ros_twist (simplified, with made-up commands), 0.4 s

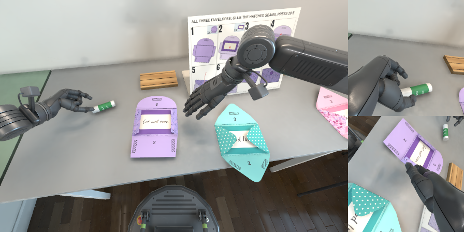R 421 -143 93, -1 -34 -94, 2 94 -34, 30, tips 56 103 75, 27 144 97, 4 153 102, -18 145 97, -40 123 85. L 479 323 57, 29 -65 -70, -91 -42 0, 26, tips 15 -19 124, 15 -76 125, 6 -44 74, -10 -40 66, -21 -39 59. Base. Head 0 49. Camera 147 1 494, 53 0 -85, 0 -100 0

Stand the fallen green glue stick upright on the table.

right_twist: {linear: {x: 0.000, y: 0.000, z: 0.000}, angular: {x: 0.00, y: 0.00, z: 0.00}}
right_gripper: {position: 0.029}
right_thumb: {thumb_x: 0.000, thumb_y: 0.000, thumb_z: 0.000}
right_index: {index_x: 0.000, index_y: 0.000, index_z: 0.000}
right_middle: {middle_x: 0.000, middle_y: 0.000, middle_z: 0.000}
right_ring: {ring_x: 0.000, ring_y: 0.000, ring_z: 0.000}
right_little: {little_x: 0.000, little_y: 0.000, little_z: 0.000}
left_twist: {linear: {x: -0.001, y: -0.001, z: -0.006}, angular: {x: 0.00, y: 0.00, z: 0.00}}
left_gripper: {position: 0.026}
left_thumb: {thumb_x: 0.000, thumb_y: 0.000, thumb_z: 0.000}
left_index: {index_x: 0.000, index_y: 0.000, index_z: 0.000}
left_middle: {middle_x: 0.000, middle_y: 0.000, middle_z: 0.000}
left_ring: {ring_x: 0.000, ring_y: 0.000, ring_z: 0.000}
left_little: {little_x: 0.000, little_y: 0.000, little_z: 0.000}
cmd_vel: {linear: {x: 0.000, y: 0.000}, angular: {z: 0.000}}
head: {pan: 0.00, tilt: 0.00}
